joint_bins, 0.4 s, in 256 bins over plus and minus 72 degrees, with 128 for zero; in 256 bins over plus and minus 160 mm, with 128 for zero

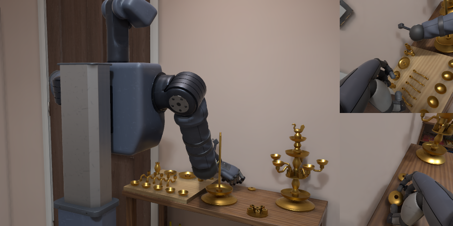R joints 32 0 -26 61 -32 -83 126, 660 -206 20, 50 -1 -87, -1 -100 0, 18, tips 17 23 107, 17 68 108, 6 44 64, -10 41 57, -21 41 52. L joints 98 53 -105 129 -123 57 -123, 461 120 243, 0 0 -100, -86 50 0, 19, tips 17 -23 106, 17 -70 107, 6 -43 74, -10 -40 66, -21 -39 60. Torso joints 726. Base. Camera -876 -654 529, 89 45 -12, 45 -89 0

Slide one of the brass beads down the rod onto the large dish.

123 146 115 177 150 113 101 8 128 128 128 128 127 128 128 129 128 127 129 127 128 128 128 128 128 128 128 128 128 128 49 128 128 128 128 128 128 128 128 128 128 128 128 128 128 128 128 128 128 128
